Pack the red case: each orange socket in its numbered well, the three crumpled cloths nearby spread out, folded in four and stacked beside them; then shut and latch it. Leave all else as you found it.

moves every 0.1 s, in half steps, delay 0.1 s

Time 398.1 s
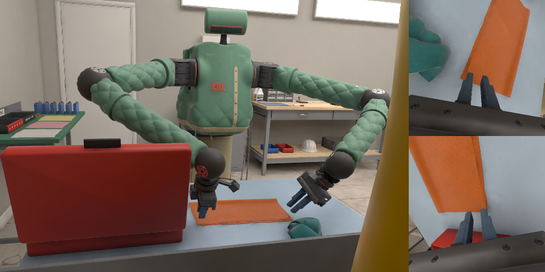C513 R503613474491591540520541411016e408516516 L580612490441579516469460586016e684527578

R502462496 L508456501e497490494
R502466496 L506462503e495492492
R500476498 L504472502e493498491
R500484498 L502482500e491500489
R500490500e517500491 L502492502e489508489
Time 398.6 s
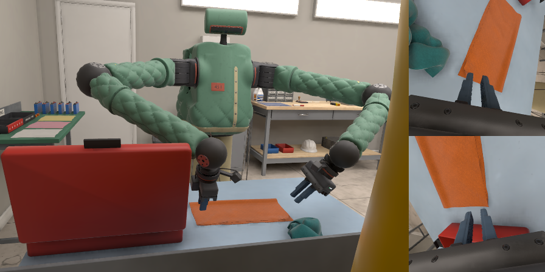C513 R503607473491591540520541411016e407512516 L581605489441579516469460586016e685523579

Le489512489
hold
hold
R500496502498496498525 L492494505500496498525
R500496502498490496500 L483494509502492496500
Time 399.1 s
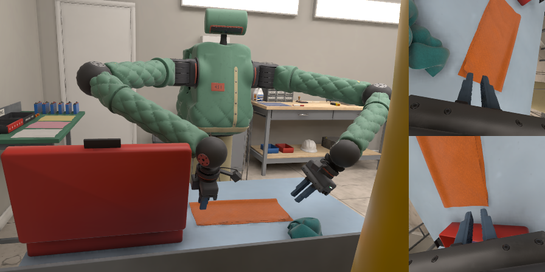C513 R503607473491592539522540411018e407512516 L580605490441579515467459585026e685522579

R502494504499484494500 L471492513503486494500
R501492506497476492500 L458490516501480490500
R501490506497470490500 L448488520501476488500e478470472
R501490506497468490500 L442488523501472486500
R501492506497468490500 L444486521501470486500
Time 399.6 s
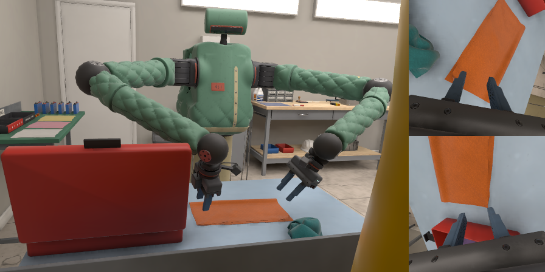C513 R504605474490593534547535419041e406511517 L568603494448585504445462575041e683514576

R503492506495466490500 L444488523503470486500
R503490506495466490500 L444488523503472486500e459454458
R503490506497466488500 L444488523503470484500
R503490506497468488500 L446486523503470484500
R505492508497468490500 L444488525503472486500
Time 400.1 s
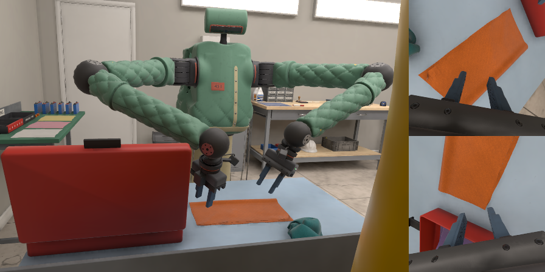C513 R505604475490595529571527435041e404511518 L554601499459591495424469558041e673499566

R505490507495466490500 L444486525501472486500
R505490507495466488500 L446488525501470486500e430456452
R503492506497468488500 L444490523503470486500
R501496506497468490500e506502497 L440494521503470486500
R501500506497468490500 L438502517503470486500
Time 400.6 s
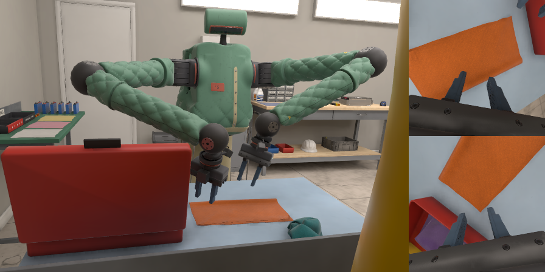C513 R505603476493597523590516460041e402511519 L538599505473596488408479534041e656486554

R501506506497468490500 L437510512503472486500
R500512504497468490500 L431516508503472486500e398502445
R497514506497468490500 L429522506501472486500e392510446
R497516506497468490500 L427522508501472486500e396512453
R497516506495470490500 L429522508503474486500e397520459
